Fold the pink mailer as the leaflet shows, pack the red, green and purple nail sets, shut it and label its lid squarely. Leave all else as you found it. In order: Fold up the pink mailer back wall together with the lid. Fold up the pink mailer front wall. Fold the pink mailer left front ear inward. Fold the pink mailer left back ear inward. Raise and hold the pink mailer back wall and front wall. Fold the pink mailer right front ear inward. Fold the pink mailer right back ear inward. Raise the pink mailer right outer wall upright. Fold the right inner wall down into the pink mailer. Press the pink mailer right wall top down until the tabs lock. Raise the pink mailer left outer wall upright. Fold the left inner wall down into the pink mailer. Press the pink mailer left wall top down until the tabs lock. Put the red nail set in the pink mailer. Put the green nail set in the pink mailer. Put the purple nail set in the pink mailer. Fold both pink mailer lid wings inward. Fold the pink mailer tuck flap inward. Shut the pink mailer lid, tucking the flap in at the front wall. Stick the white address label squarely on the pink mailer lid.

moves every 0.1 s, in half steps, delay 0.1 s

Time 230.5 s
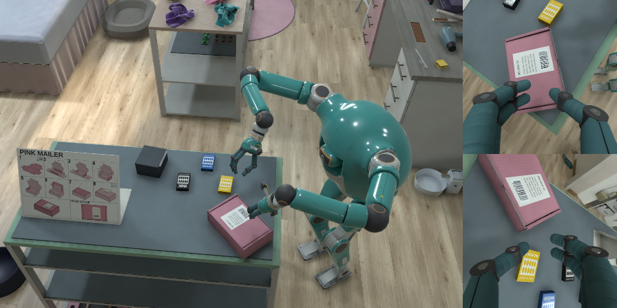C547 R511865566459575448418444485030t500476646i512523647m488523646e523824670 L529860511468588534590517541026t500522646i512479646m488478647e620817474

R490460522t500486500i500515500m500514500 L509460480t500516500i500484500m500484500
R490462522i500511500 L509462480
R491462520 L510464478
R492466518t500498500 L509466480e510482502
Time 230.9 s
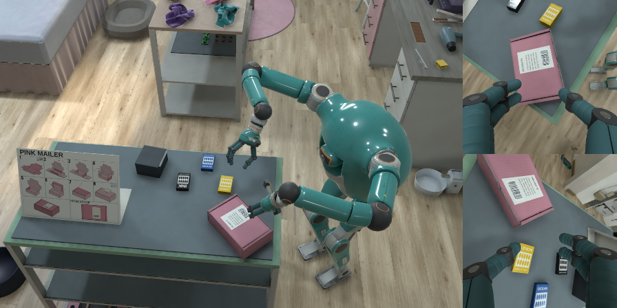C547 R509856571458574448419444485057t500462646i512537647m488536647e525820675 L531852507467588534590518541056t500537646i512464647m488464647e622815474

R495480511 L507478490
R497492505 L503492497t500501500
hold
hold
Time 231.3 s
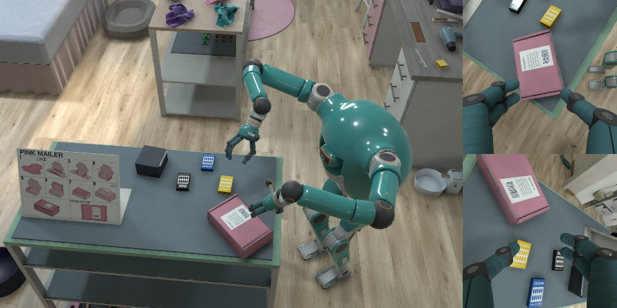C547 R508853573458575448418444485059t500461646i512537647m488538646e526818677 L532848504468588534590517541059t500539646i512463646m488462647e624812474

hold
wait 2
R502498501
hold
hold
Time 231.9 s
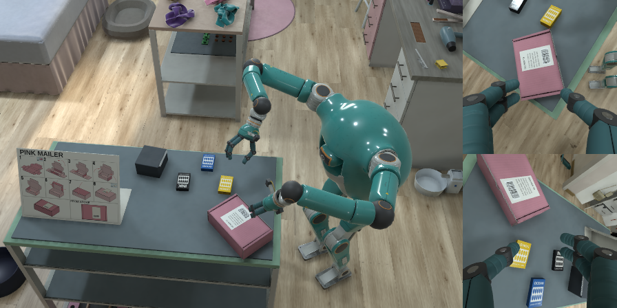C547 R509852573458574448419444485059t500461646i512537647m488538646e526818678 L532848504467588534590518541059t500539646i512463646m488462647e624812474

hold
hold
hold
hold
